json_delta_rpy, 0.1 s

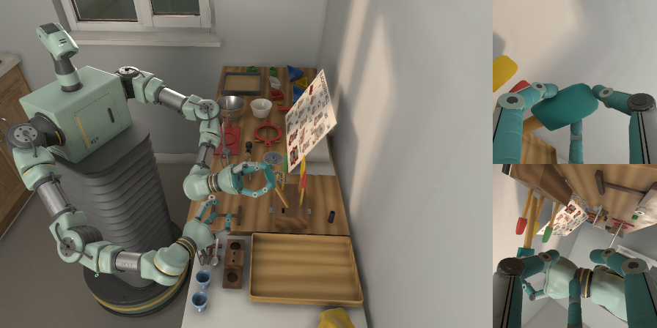R 626 -49 165, 0 99 -15, -99 2 12, 48, tips 0 -32 147, 28 16 147, -28 16 147. L 721 76 274, 86 39 34, -22 -33 92, 53, tips 0 35 146, 31 -16 146, -31 -15 146. Base. Camera 1027 -570 959, -37 64 -67, 87 50 0

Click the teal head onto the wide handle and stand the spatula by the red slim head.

{"left": {"position": {"x": -0.2, "y": 0.1, "z": -2.9}, "rotation": {"roll": -0.4, "pitch": 0.7, "yaw": 0.0}, "grip": 0.27}}
